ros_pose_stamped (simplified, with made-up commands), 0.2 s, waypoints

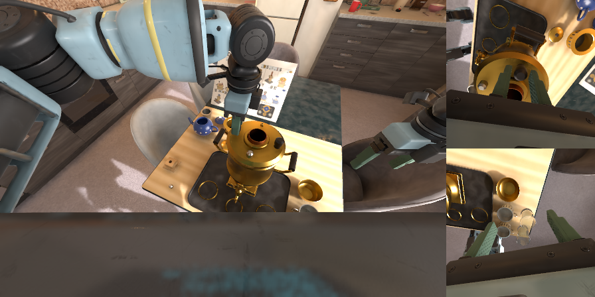R 331 -383 1053, 0 -1 -100, 0 -100 1, 88. L 439 -40 1077, 1 1 -100, 95 -30 0, 31. Base. Head 0 54. Camera 146 0 1376, 58 0 -81, 0 -100 0
right_pose: {position: {x: 0.3308, y: -0.3832, z: 1.0527}, orientation: {x: 1.000, y: -0.001, z: -0.001, w: 0.003}}
right_gripper: {position: 0.0880}
left_pose: {position: {x: 0.4386, y: -0.0398, z: 1.0765}, orientation: {x: -0.807, y: -0.590, z: -0.005, w: 0.001}}
left_gripper: {position: 0.0309}
base: {forward: 0.0000, left: 0.0000, turn_left: 0.000}
head: {pan: -0.001, tilt: 0.950}

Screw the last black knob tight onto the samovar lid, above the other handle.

right_pose: {position: {x: 0.3307, y: -0.3833, z: 1.0529}, orientation: {x: 1.000, y: -0.001, z: -0.001, w: 0.003}}
left_pose: {position: {x: 0.4385, y: -0.0400, z: 1.0765}, orientation: {x: -0.807, y: -0.591, z: -0.005, w: 0.001}}
left_gripper: {position: 0.0279}
base: {forward: -0.0002, left: 0.0000, turn_left: 0.000}
